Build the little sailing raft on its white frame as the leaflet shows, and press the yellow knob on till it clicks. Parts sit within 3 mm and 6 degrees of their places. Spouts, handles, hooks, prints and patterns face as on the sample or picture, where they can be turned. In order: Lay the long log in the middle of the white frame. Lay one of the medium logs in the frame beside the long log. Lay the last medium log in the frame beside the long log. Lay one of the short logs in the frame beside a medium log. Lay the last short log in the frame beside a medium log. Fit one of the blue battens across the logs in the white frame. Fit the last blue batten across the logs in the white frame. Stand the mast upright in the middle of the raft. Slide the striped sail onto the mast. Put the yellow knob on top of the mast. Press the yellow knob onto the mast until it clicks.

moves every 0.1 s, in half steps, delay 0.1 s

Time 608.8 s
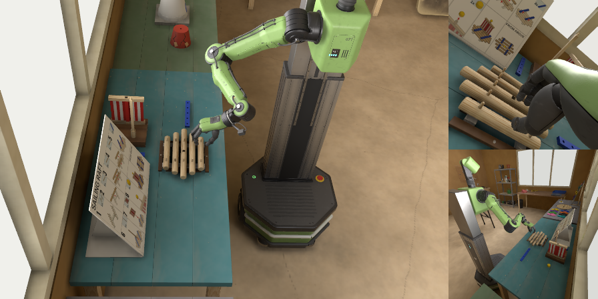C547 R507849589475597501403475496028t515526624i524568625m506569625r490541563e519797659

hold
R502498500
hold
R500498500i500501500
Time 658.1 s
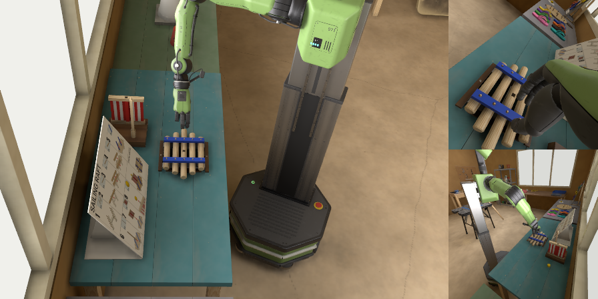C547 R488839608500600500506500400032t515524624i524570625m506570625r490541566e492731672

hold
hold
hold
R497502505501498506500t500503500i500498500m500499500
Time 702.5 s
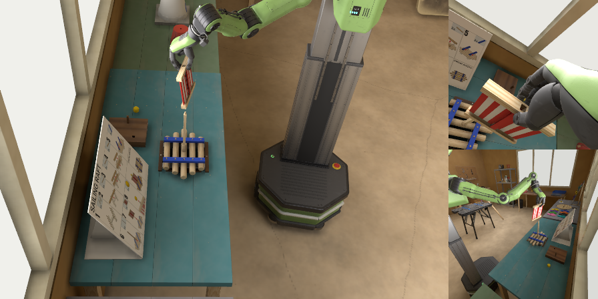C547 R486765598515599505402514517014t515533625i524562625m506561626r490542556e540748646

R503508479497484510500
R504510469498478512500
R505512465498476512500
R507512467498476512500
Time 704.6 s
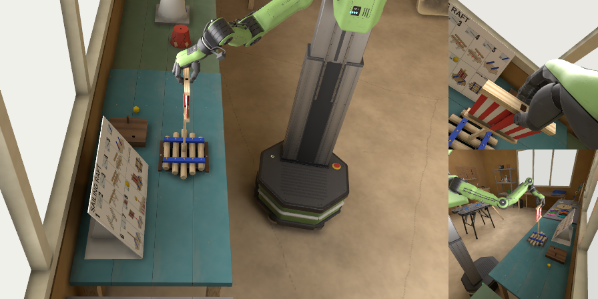C547 R489771588499600505400499492014t514533624i524562625m507561626r490543556e544757648

R499498504498504502500
R501498504496504503500
hold
hold
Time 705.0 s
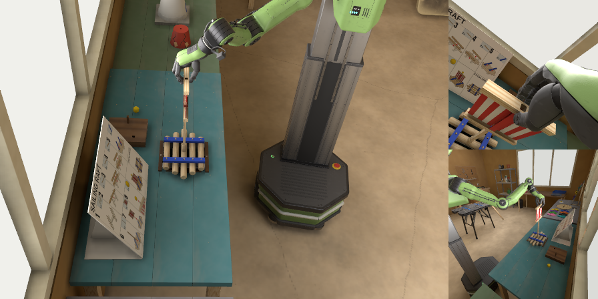C547 R489771589497600503400497494014t514533624i524562625m507561626r490543556e543758649

hold
R500502500
R500504500
R502508500500498502500
R502510498
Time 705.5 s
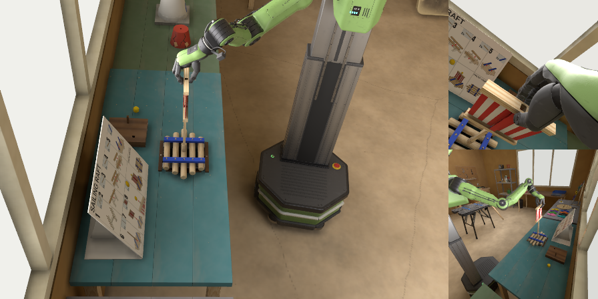C547 R489772589497600503400497495014t514533624i524562625m507561626r490543556e543758649

R502514498
R502514500
R502516500
R500516500t502512497
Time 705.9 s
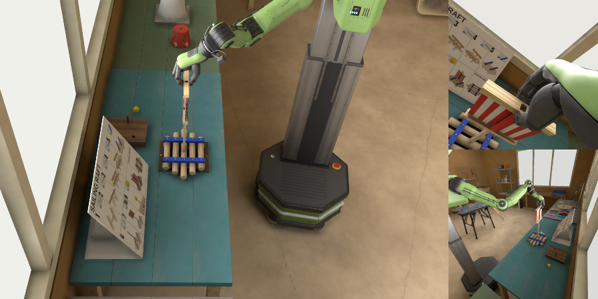C547 R489775589496600503400496494014t514533624i524562625m507561626r490543556e544759650

R500514500
R502512500500500500500
R502510500
R500508500
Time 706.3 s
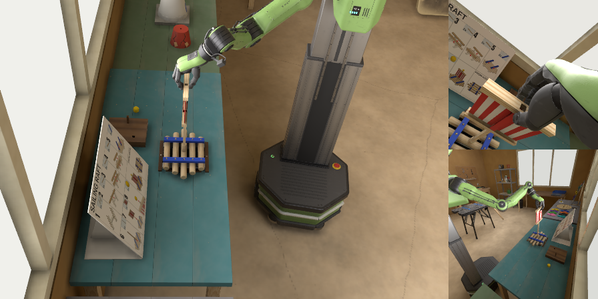C547 R489778588496600503400496494014t515533625i524562625m507561626r490543556e544761651

R500508500
hold
hold
hold
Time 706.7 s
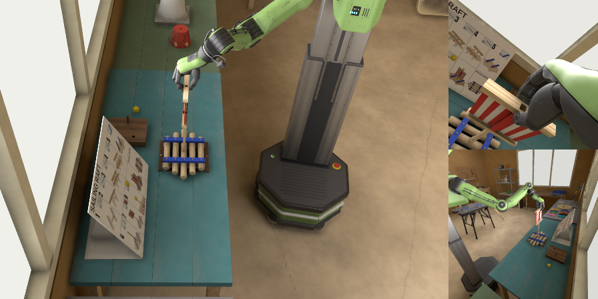C547 R489779588496600503400496494014t516533625i524562625m507561626r490543556e544761651

hold
hold
R500508498
R500520498
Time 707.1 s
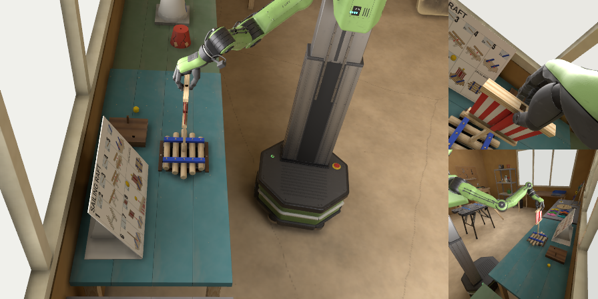C547 R489779588496600503400496494014t516533625i524562625m507561626r490543556e544761651

R502538500
R502550500
R500558500500500500500
R500564500
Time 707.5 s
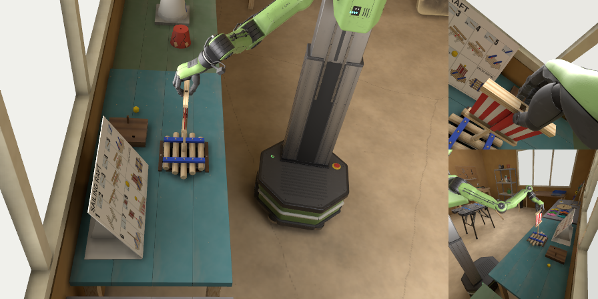C547 R489786588496600503400496494014t516533625i524562625m507561626r490543556e545764652

R500566502
R500564502
R500562502498500500500
R500562502498498498500
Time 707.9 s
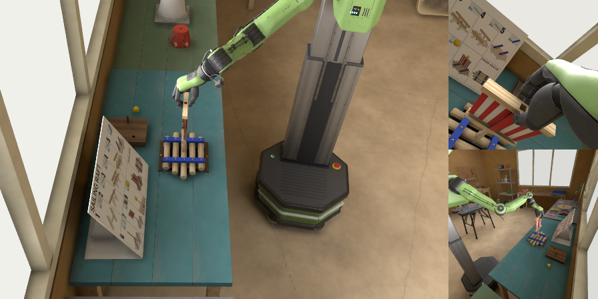C547 R489802589496600503400496494014t516533625i524562625m507561626r490543556e548770655

R500558502
R498550502
R498538502498500500500
R500524502498500500500t500512497i499495499
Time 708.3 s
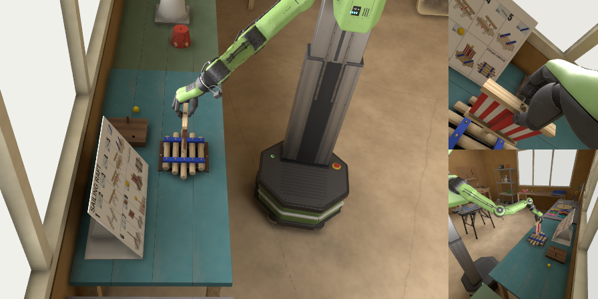C547 R489813589497600502400497493014t516533625i524562625m507561626r490543556e549772656

R500514500
R500508500
hold
R502500500500500500500
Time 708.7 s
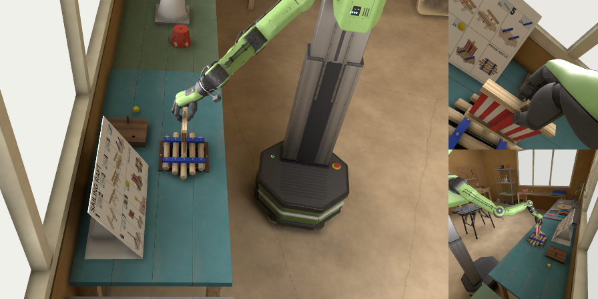C547 R489818589497600501400498493014t515533625i524562626m507561626r490543556e550773656

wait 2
Rt500509497i500496499m499495498
Rt500503499i500499499m500498499
Rt500499500i500501500m500501500
Rt500498500i500503500m500502500
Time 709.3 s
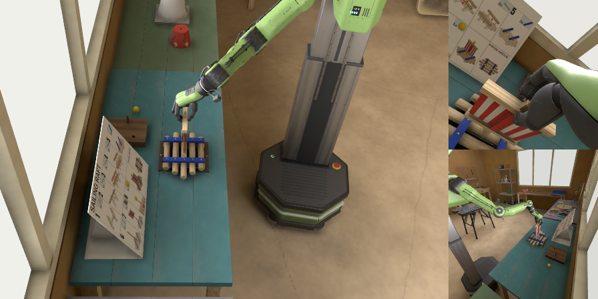C547 R489818589497600501400498493015t515532625i524562625m507561626r490543556e550773656

Rt500497500i500504500m500503500
Rt500496500i500504500m500504500
R500500500t500492500i500506500m500507500r500498504
Rt500494500i499504500r500499505
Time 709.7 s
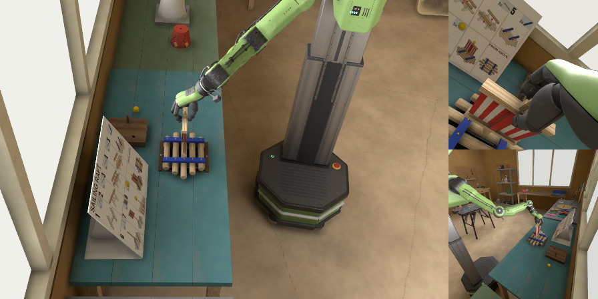C547 R489818589498600501400498493024t515528625i524567625m507566626r490543556e550773657

Rr500499505
Rr500499505
Rt500500499r500499505
R500496500r500499504
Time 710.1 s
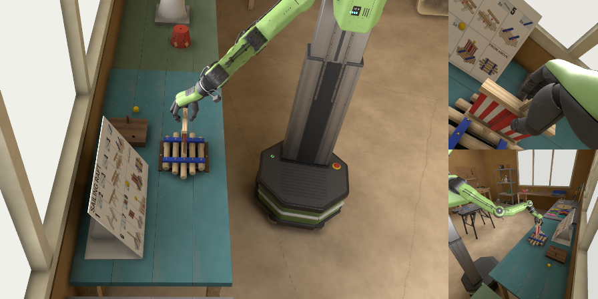C547 R489818589497600501400498493032t515523625i523570625m507570626r490541563e550773657

R500490500
R500480498
R502470498500500502500
R502460502501500504500
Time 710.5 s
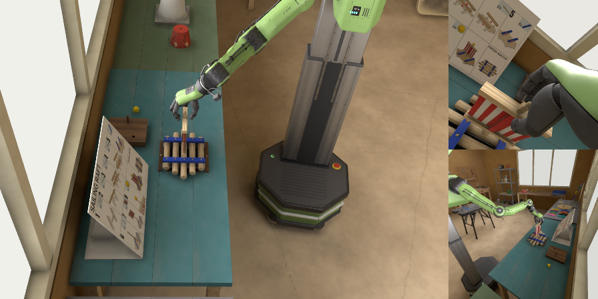C547 R489815589497600502400497493032t515523624i523570625m507570626r490540566e550773656

R501454508503500506500
R503462524505498509500
R508476541506496513500
R516490554507492517500
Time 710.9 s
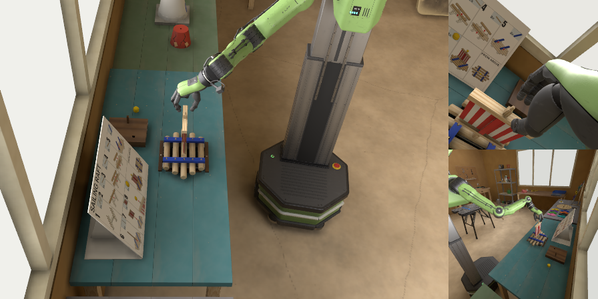C547 R489806592491600504401491492032t515523624i523570625m506570626r490540566e548772659

R524502557508490517500
R523506545506490513500
R516504528503494508500
R510502511503496504500
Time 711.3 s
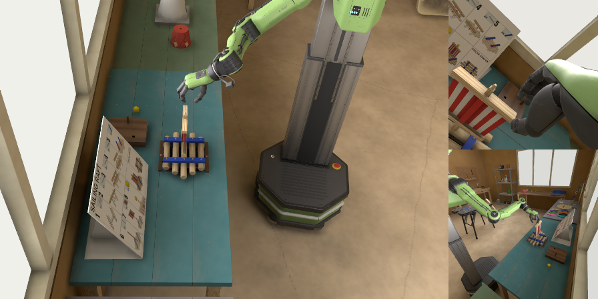C547 R493806603479597507403480484032t515523624i523570625m506570626r490540566e544775675

hold
hold
hold
hold
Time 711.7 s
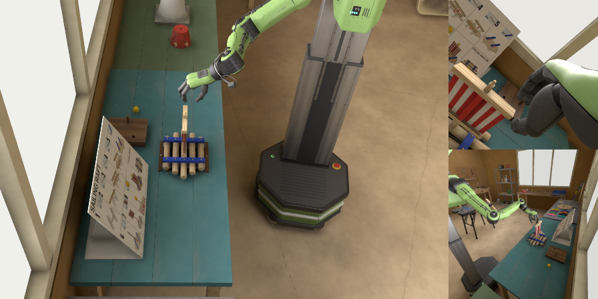C547 R494806604478597508404480483032t515523624i523570625m506570626r490540566e544775677

B504500494
B510500484
B517500472
B524499462
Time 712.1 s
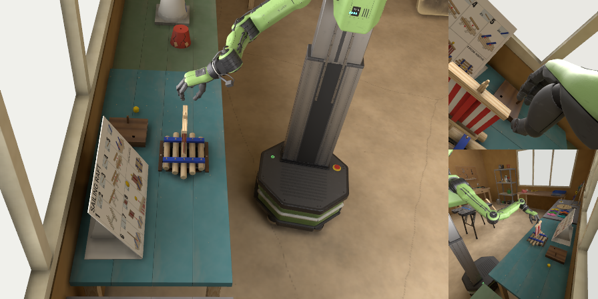C547 R489806608478597509403480487032t515523624i523570625m506570626r490540566e543775678

R498502498500502500500 B531499452
R498502500 B536498444
B540498437
B544497431
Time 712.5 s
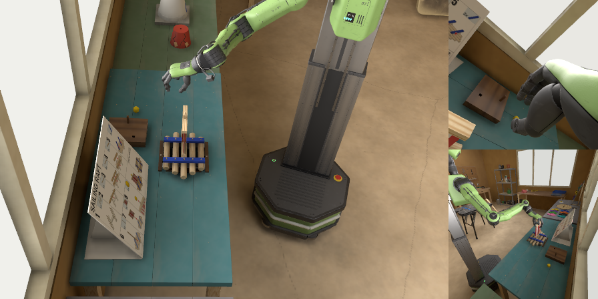C547 R473806622480597512402480505032t515523624i523570625m506570626r490540566e537775682

B547497427
R498502500 B549497423
B549496422
R500500502 B549496422
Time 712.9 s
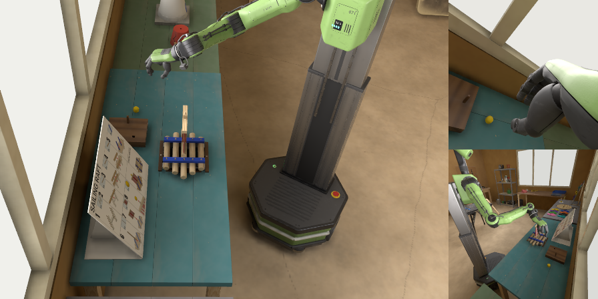C547 R456806641483597516405480524032t515523624i523570625m506570626r490540566e532775687

B547496426
B545497431
B542497436
B538497442
